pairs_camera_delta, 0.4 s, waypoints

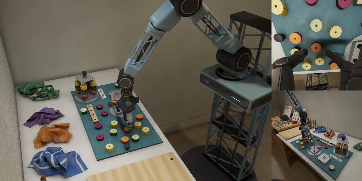R -45 169 1618, 1 82 57, -26 -55 80, 52, tips 0 -39 176, 30 124 157, 0 37 178, -30 125 157. Camera 1104, 0 -84 -55

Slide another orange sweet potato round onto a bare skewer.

position x=+1 y=+24 z=+15 rotation rx=+0.1 ry=-0.1 rz=+0.3 grip=+1 thumb thumb_x=+0 thumb_y=+1 thumb_z=+0 index index_x=+0 index_y=+0 index_z=+0 middle middle_x=+0 middle_y=+0 middle_z=+0 ring ring_x=+0 ring_y=+0 ring_z=+0
